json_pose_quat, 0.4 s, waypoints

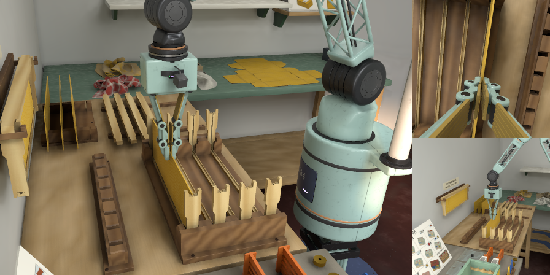R 620 173 149, -1 1 -100, 100 10 0, 2. Base. Camera 743 1097 621, -21 -88 -42, -98 21 4
{"arm": {"position": [0.620, 0.173, 0.149], "rotation": [0.004, -0.672, -0.741, -0.001], "gripper": 0.002}, "base": [0.000, 0.000, 0.000]}

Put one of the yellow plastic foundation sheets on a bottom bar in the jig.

{"arm": {"position": [0.620, 0.173, 0.145], "rotation": [0.004, -0.671, -0.741, -0.001], "gripper": 0.000}}
